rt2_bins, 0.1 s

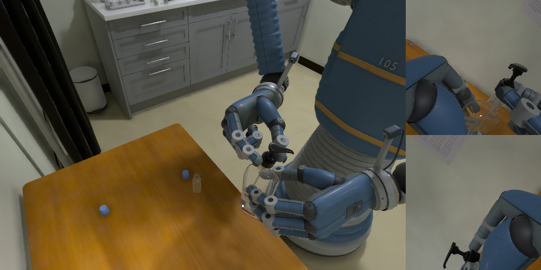R 724 57 294, 37 93 -8, 93 -37 1, 13, tips 28 47 198, 29 100 200, 11 72 100, -18 69 90. L 725 72 198, 36 -87 -34, -93 -38 0, 39, tips 26 -40 198, 36 -105 199, 7 -105 199, -22 -102 193. Camera 1026 271 679, -40 -61 -69, -84 55 0

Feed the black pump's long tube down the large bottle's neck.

0 128 128 128 128 128 128 255 128 128 128 128 128 128 128 128 128 128 128 128 128 128 128 128 128 128 215 128 128 128 128 128 128 128 128 128 128 128 128
